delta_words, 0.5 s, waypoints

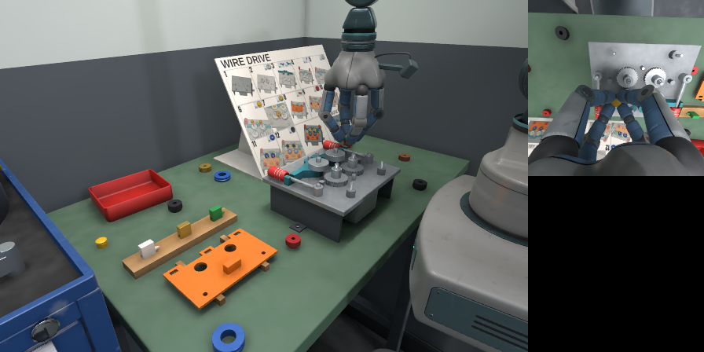R 168 225 625, 1 100 0, -100 1 -5, 12, tips 0 -15 157, 15 0 157, 0 16 157, -16 0 157. Base. Camera 364, -1 45 89, 100 1 0

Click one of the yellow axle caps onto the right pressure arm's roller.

R left 25 near 7 cw 1 close 12t500511495i484500491m500483491r516500491 B500500500
